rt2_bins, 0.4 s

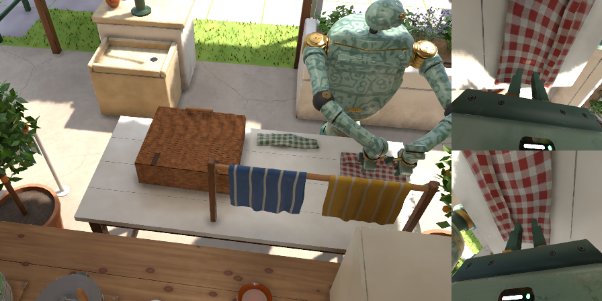R 470 30 55, -32 1 -95, 95 1 -32, 20. L 476 174 56, -32 -2 -95, -95 0 32, 20. Base. Camera 1769 -405 1474, -67 -10 -73, -14 99 0

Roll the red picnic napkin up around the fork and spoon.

0 140 128 127 127 95 128 208 141 128 127 130 94 128 208 128 128 128
